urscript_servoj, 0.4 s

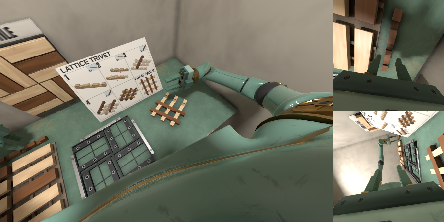R joints 35 51 -46 82 -52 84 -36, 448 -192 178, -1 100 0, -2 0 -100, 46. L joints 71 54 -78 52 -123 90 73, 519 521 62, -1 0 -100, 98 21 -1, 42. Torso joints 369. Base. Camera 116 -28 568, 45 -22 -86, -43 -90 0
servoj([0.6180, 0.8940, -0.7960, 1.4275, -0.9096, 1.4682, -0.6333]) # right
rq_move(148) # right
servoj([1.2380, 0.9482, -1.3593, 0.9101, -2.1393, 1.5666, 1.2701]) # left
rq_move(157) # left
set_torso([0.369])
set_base([0.000, 0.000, 0.0000])

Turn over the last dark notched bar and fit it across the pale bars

servoj([0.6184, 0.8934, -0.7963, 1.4262, -0.9097, 1.4697, -0.6342]) # right
servoj([1.2218, 0.9340, -1.3556, 0.8928, -2.1367, 1.5442, 1.2734]) # left
set_base([0.000, 0.000, 0.0001])
